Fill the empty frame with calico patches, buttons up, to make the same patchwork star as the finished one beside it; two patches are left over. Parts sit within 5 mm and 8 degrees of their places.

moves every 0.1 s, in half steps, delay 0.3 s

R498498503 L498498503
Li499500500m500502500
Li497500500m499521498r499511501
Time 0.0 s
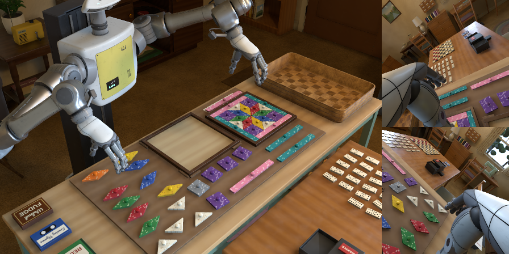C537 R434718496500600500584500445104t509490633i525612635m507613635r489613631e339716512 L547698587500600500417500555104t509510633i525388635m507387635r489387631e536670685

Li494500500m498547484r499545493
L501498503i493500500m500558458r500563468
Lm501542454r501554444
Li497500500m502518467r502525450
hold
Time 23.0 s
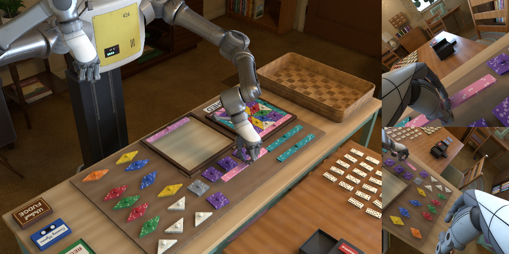C537 R419663528473593527565538434011t517531622i518570623m507547580r490544571e338650526 L545759542496599490436506577000t518461622i519438624m507453574r489456566e543699654

L426498565499500502500
L432502559498500503500
L449514546
L464522532
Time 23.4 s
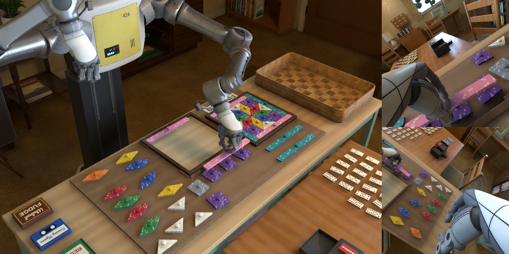C537 R419663528473593527565538434011t517531622i518570623m507547580r490544571e338650526 L527758557496599487436507576000t518461622i519439624m507453574r489456566e547702665

L481518516
hold
L499500502
hold
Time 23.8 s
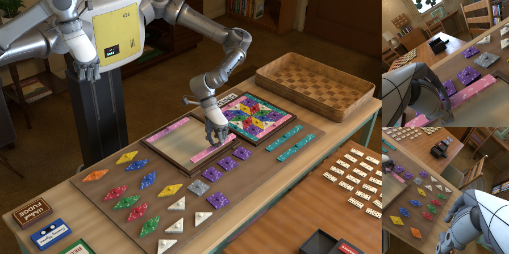C537 R418663528473593527565538434011t517531622i518570623m507547580r490544571e338650526 L519761565495599486436507576000t518461622i519439624m507453574r489456566e547704669

L500500504499500502500
L500508504496496502500
L501518503496494502500
L499518502498494503500
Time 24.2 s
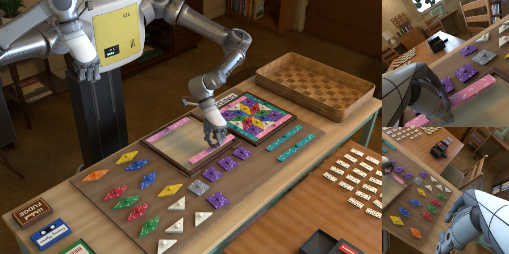C537 R419663528473593527565538434011t517531622i518570623m507547580r490544571e338650526 L518762565494599487436506576000t518461622i519439624m507453574r489456566e546705669

L499512502499498502500
L499508502
L501510503
L507508504
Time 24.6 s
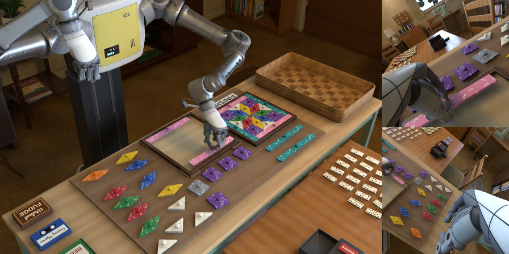C537 R419663528473593526565538434011t517531622i518570623m507547580r490544571e338650526 L518765565493599485433506574000t518461622i519439624m507453574r489456566e546707670

L512506507
L510504506
hold
hold
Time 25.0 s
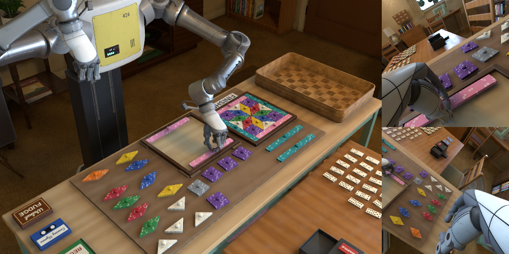C537 R419663528473593527565538434011t517531622i518570623m507547580r490544571e338650526 L518767565493599485433506574000t518461622i519439624m507453574r489456566e545708670

hold
L501498503t500499500i500501500
Lt500499500i500500501
L501496503t500501500i500499500
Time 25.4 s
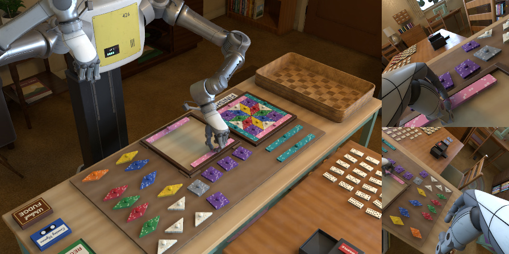C537 R418663528473593526565537434011t517531622i518570623m507547580r490544571e338650526 L519768566493599485433506574000t518461622i520439624m507453574r489456566e546708671

L501494503
L503482502t500502500i500498500
L509472505t499505500i499494500m500500503r500501503
L529472513t499507500i499492500m500500505r500501504
L553480520501500498500t499505500r500501504e515482530
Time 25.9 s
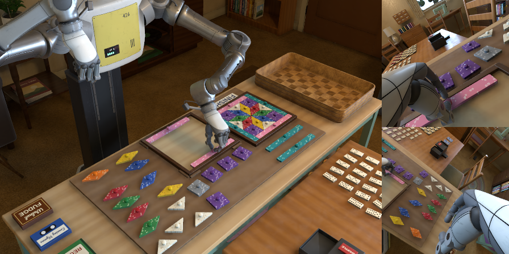C537 R419663528473593527565538434011t517531622i518570623m507547580r490544571e338650526 L520767566493599485433506574000t518462622i520438624m507453574r489456566e546708671

L579490529i499497500m499500503
L595496536501502498500r500500502
L603498539503502499500
L606498538503502499500m500500501
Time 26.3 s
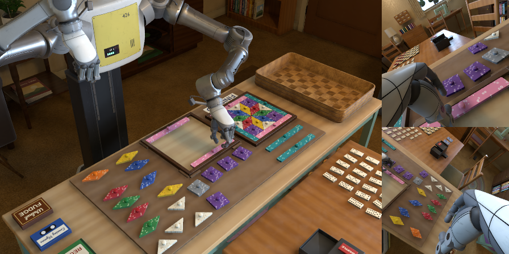C537 R418663528473593527565538434011t517531622i518570623m507547580r490544571e338650526 L527762568493599485433507574010t517468622i519430624m507453579r489457570e548704674

L604498537501502498500
L605498540502502497500
L603498539
L604496537501500498500
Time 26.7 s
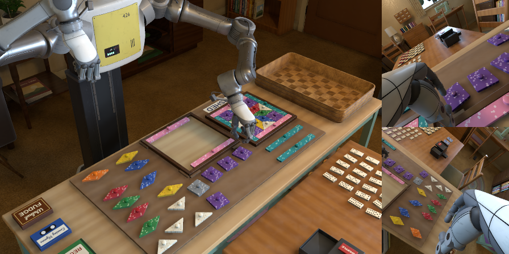C537 R419663528473593526565538434011t517531622i518570623m507547580r490544571e338650526 L548762575494599487434505575011t517468622i518430624m506453580r489457571e552698684

L604498537503500499500
L603498539
L598498538502502497500
L590500533
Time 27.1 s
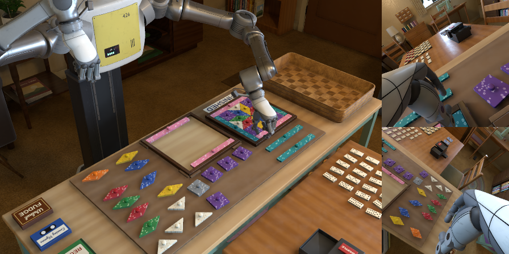C537 R419663528473593526565537434011t517531622i518570623m507547580r490544571e338650526 L570762582495599489435505576011t517468622i518430624m507453580r489457571e554693692

L569512525
L545522518501500498500
L520518510
L505506503
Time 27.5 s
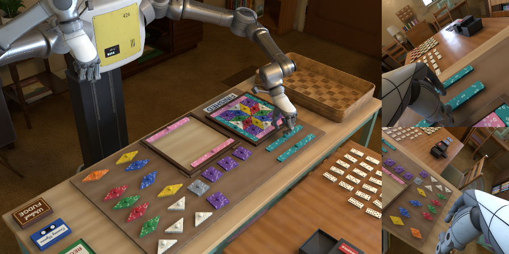C537 R419663528473593526565537434011t517531622i518570623m507547580r490544571e338650526 L589762589496599491436505577011t517468622i518430624m507453580r489457571e554691694

hold
hold
L496508502t500499500i500502500
L496518502t501495500i501505500
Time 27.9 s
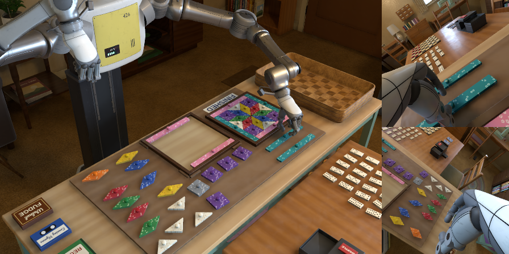C537 R419663528473593526565538434011t517531622i518570623m507547580r490544571e338650526 L594766590496600491436504577011t517468622i518430624m507453580r489457572e554693694

L497520501
L497512501t501495500i501505500
L497504501t501495500i500505500
Li500505500
Lt500501500i500506500
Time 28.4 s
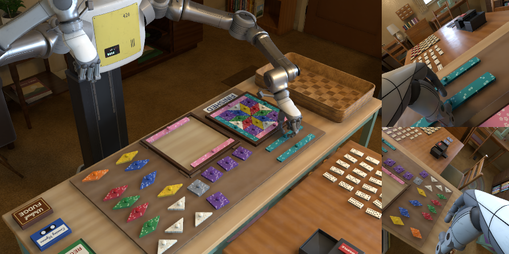C537 R419663528473593526565538434011t517531622i518570623m507547580r490544571e338650526 L594769590496600491436504577004t517464622i519434624m507453580r489457572e553695693

Lt500499500i500502499
Lt500497499i500503498m500500497r500500497
Lt501495499
Lm500500496r500500497
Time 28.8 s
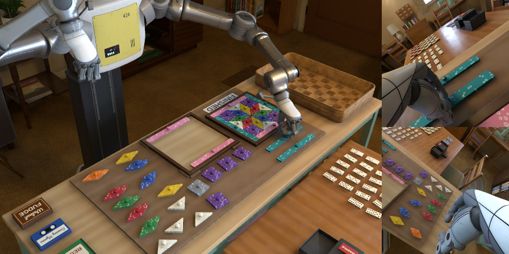C537 R419663528473593526565538434011t517531622i518570623m507547580r490544571e338650526 L593769590497600491436505577001t517463622i519439625m507453580r489457572e553695693

L499498502m500500497r500499497
L499488502m500500497
L496476502500498500500r500499498
L486462503500492500500
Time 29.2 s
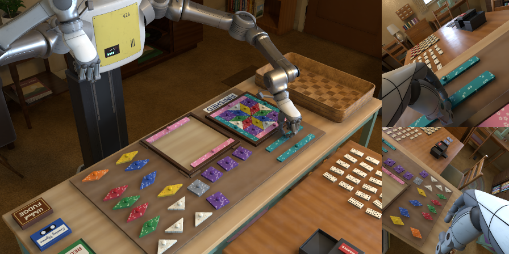C537 R419663528473593526565538434011t517531622i518570623m507547580r490544571e338650526 L593769590497600491436505577000t518461622i519439624m507453576r489456568e553695693

L472458504500484500500e504478512
L452458506500474500500
L437464508500466500500
L431476510500462500500
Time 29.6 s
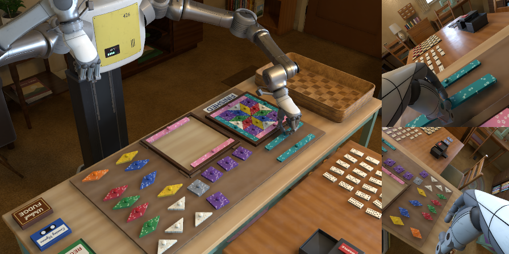C537 R419663528473593526565538434011t517531622i518570623m507547580r490544571e338650526 L591763590497600491432505573000t518461622i519438624m507453574r489455566e554691695

L429490509499460502500
L429498509499460502500
L429500509500460500500
L429498509500460500500
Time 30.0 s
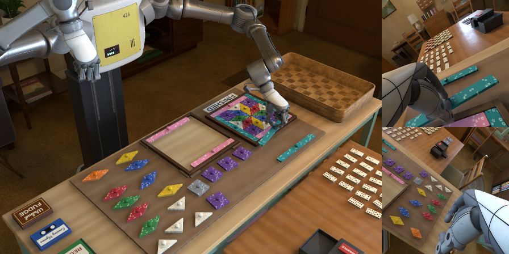C537 R419663528473593526565538434011t517531622i518570623m507547580r490544571e338650526 L578758592499599489416505554000t518461622i519438624m507453574r489455566e555689697

L428498511500460500500
L427500510500460500500
L427502510502460501500
L428502508502460501500
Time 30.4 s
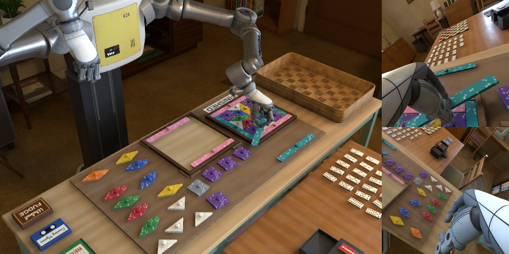C537 R419663528473593526565538434011t517531622i518570623m507547580r490544571e338650526 L564758594503599488404506528000t518461622i519438624m507453574r489455566e554692693

L428500508502460501500e491510434
L427500510500460500500e493490426
L427500510500460500500e492482420
L428500511502460501500e487486420
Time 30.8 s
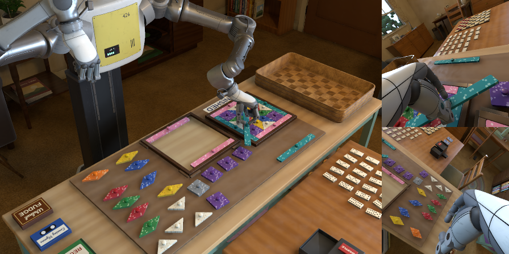C537 R419663528473593526565538434011t517531622i518570623m507547580r490544571e338650526 L550758596506599488400506500000t518461622i519438624m507453574r489455566e552697683

L428500511502460501500e483488420
L429500509502460501500e480488420
L429502509502460501500e478478417
L431500510502460501500e475464413
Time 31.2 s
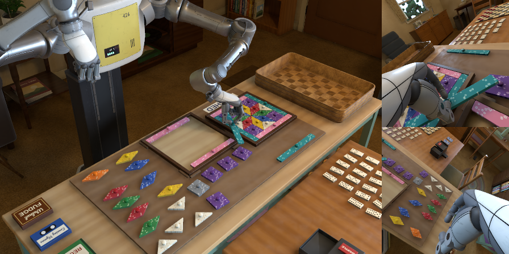C537 R419663528473593526565538434011t517531622i518570623m507547580r490544571e338650526 L538758597509599489403506475000t518461622i519438624m507453574r489455566e551694672

L437502508503460499500e476462420
L451512508502464501500e474478435
L468522506502472501500e479494457
L484518507502484501500e487502476
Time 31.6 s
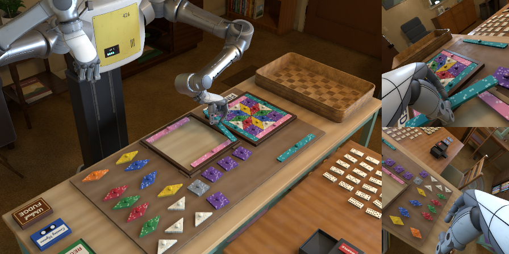C537 R419663528473593526565538434011t517531622i518570623m507547580r490544571e338650526 L524758599513599491414506449000t518461622i519438624m507453574r489455566e547689656

L493508503
hold
hold
L499502502495492497500e496492491
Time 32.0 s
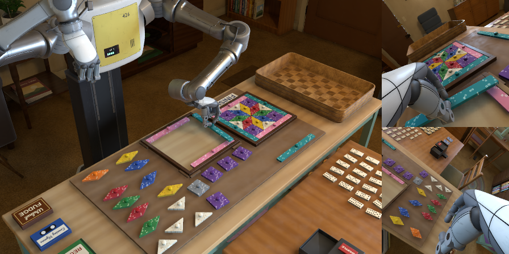C537 R419663528473593526565538434011t517531622i518570623m507547580r490544571e338650526 L519762600515599494424507436000t518461622i519438624m507453574r489455566e543687647

L499508502492484493500e493490484
L499512502492486493500e493490484
L499514502e494492487
L500508504500504500500t499497499e498486492
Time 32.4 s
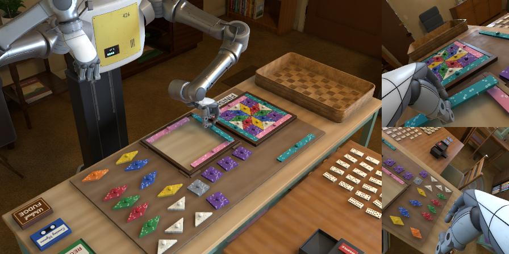C537 R419663528473593526565538434011t517531622i518570623m507547580r490544571e338650526 L519763600516598492426507433000t518461622i519438624m507453574r489455566e542687646

L498502511502512501500t499497499e500478493
L483500525t499497499e498470487
L471498536t499497499e492466479
L471500532t499497499e492474481
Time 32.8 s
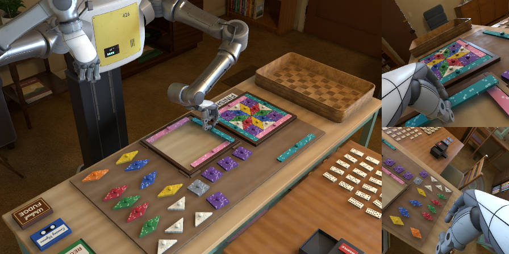C537 R419663528473593527565538434011t517531622i518570623m507547580r490544571e338650526 L518765600518598491426507433000t518461622i519438624m507453574r489455566e541683643

L484502519502498504500t499497499e494482487
L496506507506498506500t499497499e496486491
L503508502507498509500t499497499e495490492
L505508503506496506500t499497499e497490493
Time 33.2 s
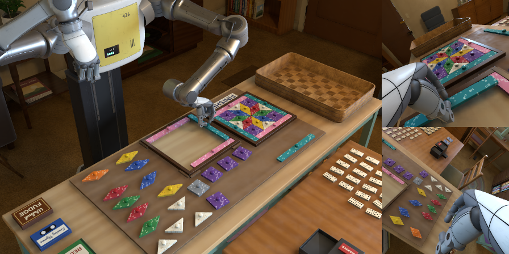C537 R418663528473593526565538434011t517531622i518570623m507547580r490544571e338650526 L514765606517598491426507434000t518461622i519438624m507453574r489455566e540678640

L506506506502494504500t499497499e495490492
L502502504502496501500t499497499e498498496
Lt499497498
Lt499497499
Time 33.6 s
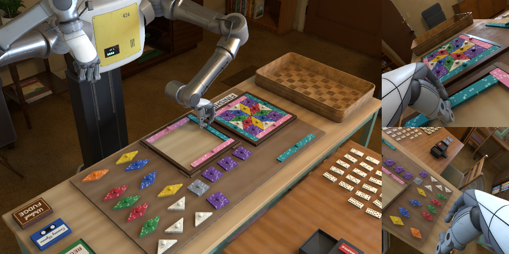C537 R419663528473593527565538434011t517531622i518570623m507547580r490544571e338650526 L514767606514599495427507432000t518461622i519438624m507453574r489455566e540676639

Lt499497499
Lt499497499
Lt499497499
L501500503t499497499
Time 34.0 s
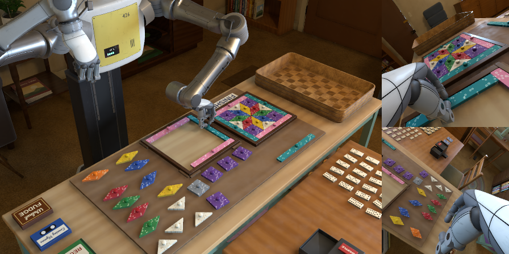C537 R419663528473593526565538434011t517531622i518570623m507547580r490544571e338650526 L515767606514599495428507431000t518461622i519438624m507453574r489455566e539675638

L502500504t499497499
Lt499496499
Lt499496498
Lt499496498
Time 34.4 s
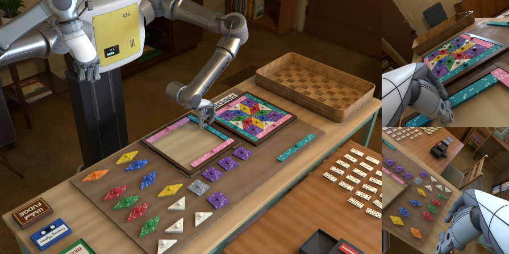C537 R419663528473593527565538434011t517531622i518570623m507547580r490544571e338650526 L515767606514599495428507431000t518461622i519438624m507453574r489455566e539675638

Lt499497498
Lt499498500i500501500
L501498503t500500501i500501500e497488493
L499496502i500499500e495482490
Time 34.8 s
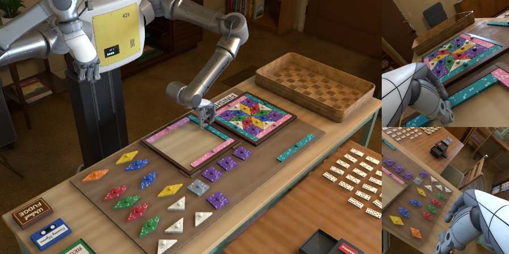C537 R419663528473593527565538434011t517531622i518570623m507547580r490544571e338650526 L515768606514599495428507431000t518461622i519438624m507453574r489455566e540675639

Lt500501500e492478486
L502490501t500502499i500498500
L506478501t499504499i499496500m500500502r500501502
L521470496499506502500t499507500i499493500r500501504
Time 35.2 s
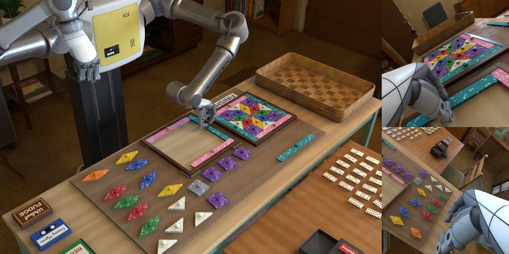C537 R419663528473593527565538434011t517531622i518570623m507547580r490544571e338650526 L515767606514599495428507431000t518461623i519438624m507453574r489455566e539673638

L541476490499514502500m500500502r500501504
L568488480502524501500m500500502r500500503
L592494471502532501500m500500502
L606498468500536500500m500500502
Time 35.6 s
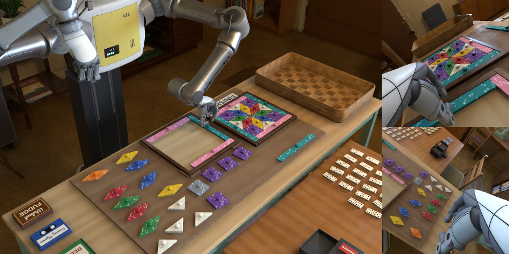C537 R419663528473593527565538434011t517531622i518570623m507547580r490544571e338650526 L519763605513599495425506435009t517467622i518432624m507453576r489457569e540667639

L610498468499538502500m500500502r500500501e524480545
L611496467499540502500m500500502e523484544
L611496467500540500500m500500502e521490543
L611498467500538500500e516492535
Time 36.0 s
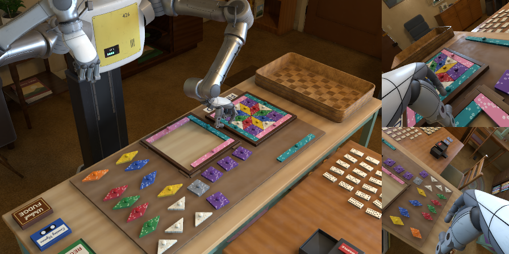C537 R419663528473593527565538434011t517531622i518570623m507547580r490544571e338650526 L536763599511599493413506451011t517468622i518430624m507453578r489456571e543662644

L611500467500538500500
L612496465498538499500
L609496466498538499500
L609498466498538499500
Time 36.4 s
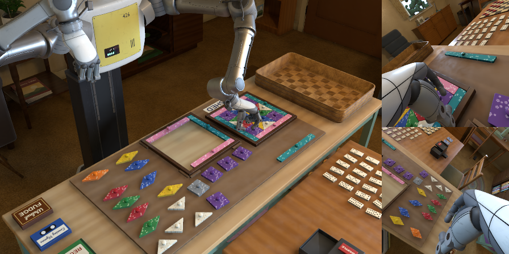C537 R419663528473593526565537434011t517531622i518570623m507547580r490544571e338650526 L558763591507599492403505477011t517469622i518430624m507453580r489456571e548660652

L611498467500540500500
L608498467500540500500
L603498469497538501500
L585506474497534501500
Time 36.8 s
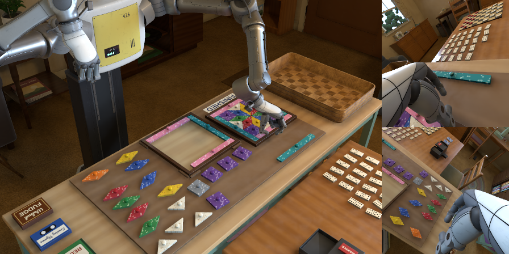C537 R419663528473593526565537434011t517531622i518570623m507547580r490544571e338650526 L580763583505600492400505503011t517469622i518430624m507453580r489456571e550660658

L562518482498530499500
L537522489497520498500
L515514495497510498500
hold
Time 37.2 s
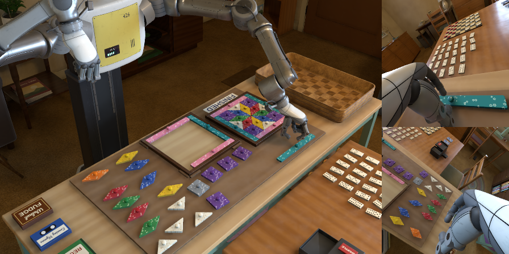C537 R419663528473593526565537434011t517531622i518570623m507547580r490544571e338650526 L599763576501600492404503528011t517469622i518430624m507453580r489456571e551667659

hold
L498498503
hold
Lt500498500i500502500
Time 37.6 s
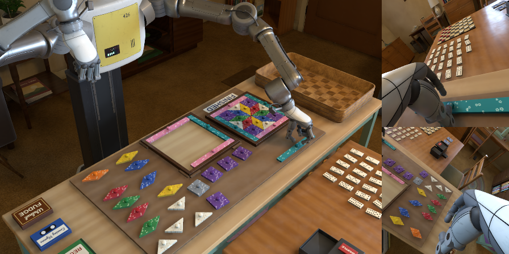C537 R419663528473593526565538434011t517531622i518570623m507547580r490544571e338650526 L603766575501600491406504535011t517469622i518430624m507453580r489456571e551673659

L498508503t501495500i501505500
L496518502t501495500
L496518502t501494500i501505500
L498512503t501495500i500505500
Lt501495500i500505500
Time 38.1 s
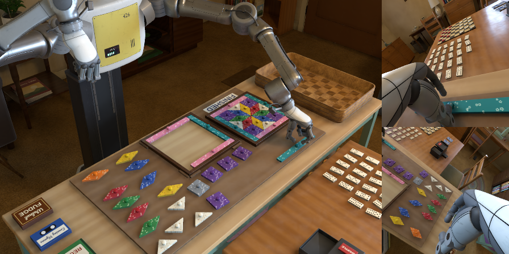C537 R419663528473593526565538434011t517531622i518570623m507547580r490544571e338650526 L603766575501600491406505535008t517467623i518432624m507453580r489456571e551673659

Lt500498500i500505500
L499500502t500498499i500502499
Lt500497499i500503498m500500497r500500497
hold
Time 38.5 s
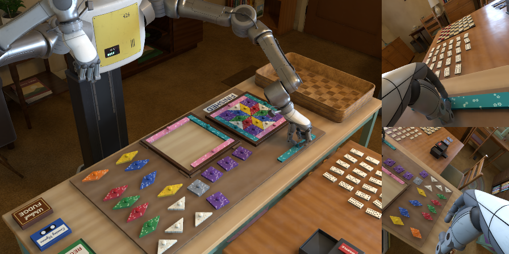C537 R419663528473593526565538434011t517531622i518570623m507547580r490544571e338650526 L603769575501600491406505535000t518461623i519438625m507453580r489456571e550675659

Lm500500496r500500497
Lm500500497r500500497
L498498503
L498490503
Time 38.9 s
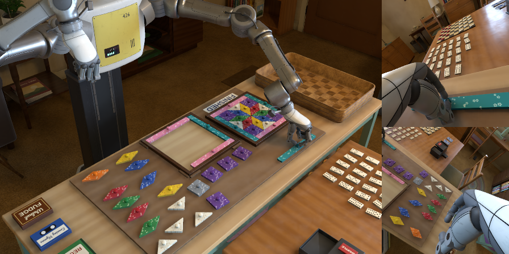C537 R419663528473593526565538434011t517531622i518570623m507547580r490544571e338650526 L603769575501600491406505535000t518461623i519438624m507453577r489456569e550675658

L495478501
L479462499500506500500t500496499m500500499r500499499
L458454500500514500500
L429456497499524502500
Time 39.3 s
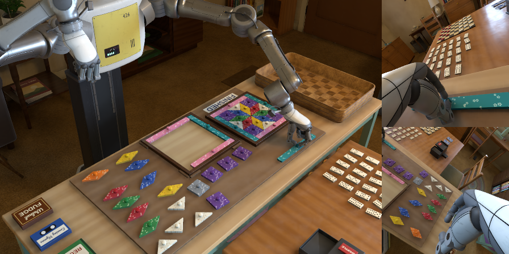C537 R419663528473593527565538434011t517531622i518570623m507547580r490544571e338650526 L603769575501600491406505535000t518461623i519438624m507453575r489456566e550674659

L406464497499532502500
L394478494499536502500
L392490493499536502500
L391500495499536502500e501484503
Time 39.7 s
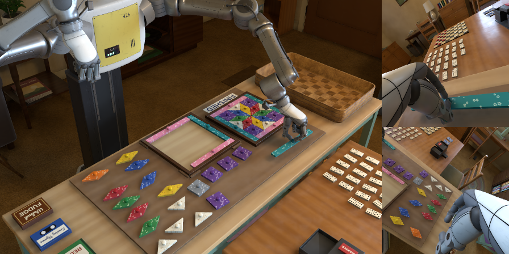C537 R419663528473593526565538434011t517531622i518570623m507547580r490544571e338650526 L592760574500600490411505546000t518460623i519438624m507453574r489455565e553664665

L390500492499538502500
L390498492499538502500
L391500495499536502500
L393498496499536502500
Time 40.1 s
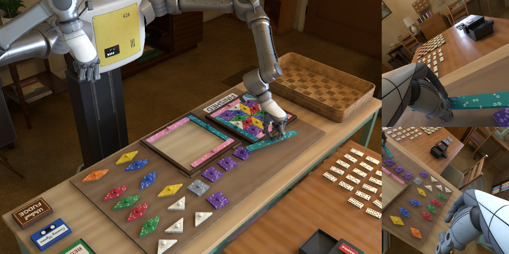C537 R419663528473593527565538434011t517531622i518570623m507547580r490544571e338650526 L573759573498599490423505564000t518460623i519438624m507453574r489455565e553660667

L393500496499536502500
L394498494499536502500
L392500493499536502500
L392498493499538502500
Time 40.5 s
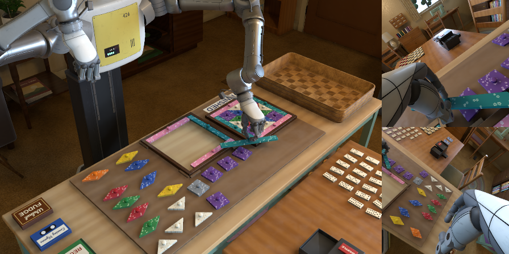C537 R419663528473593527565538434011t517531622i518570623m507547580r490544571e338650526 L548759572495599490445506583000t518460623i519438624m507453574r489455565e553658667

L392500493500538504500
L394498494500536504500
L394498494499536502500e483494455
L393498496499536502500e478492447
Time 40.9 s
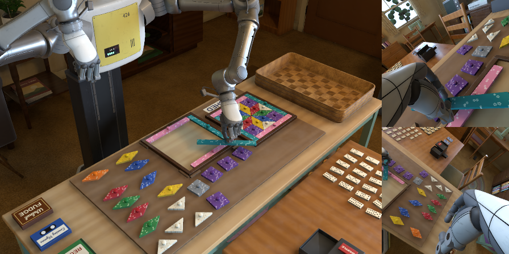C537 R419663528473593527565538434011t517531622i518570623m507547580r490544571e338650526 L526759570492599491469506595000t518460623i519438624m507453574r489455565e551658662

L393500496499536502500
L394498494499536502500
L394498494501538503500
L398498495501538503500
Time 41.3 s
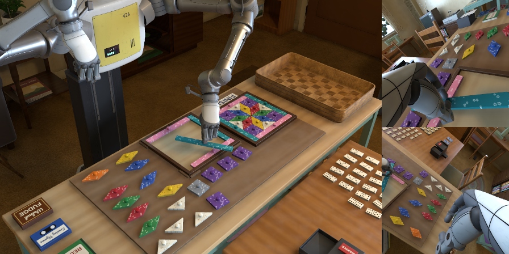C537 R419663528473593526565538434011t517531622i518570623m507547580r490544571e338650526 L507759569489599493490506599000t518460623i519438624m507453574r489455565e549657656

L408502494499536502500
L428512496499530502500
L452520499499522502500t500497498i501504498
L477516503499512502500
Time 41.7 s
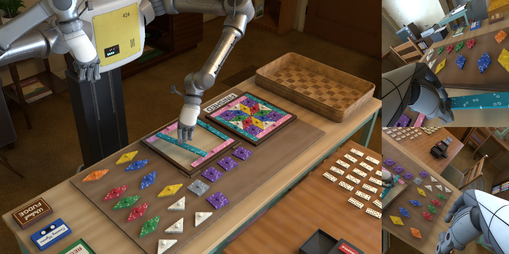C537 R419663528473593526565538434011t517531622i518570623m507547580r490544571e338650526 L483759568487599497520506598000t518460623i519438624m507453574r489455565e540654640

Lt500496498
L500500504t499496499i500503499
hold
hold
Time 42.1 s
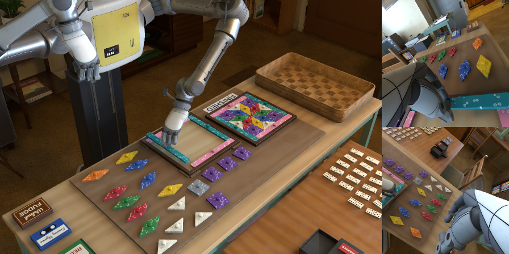C537 R418663527473593526565538434011t517531622i518570623m507547580r490544571e338650526 L475762567486599498533507594000t518460622i519438624m507453574r489455565e536654635

Lt500497498i501504498
L495504504504504505500t500497498
L498508503509506508500t499497498
L504508498509506508500t499496499
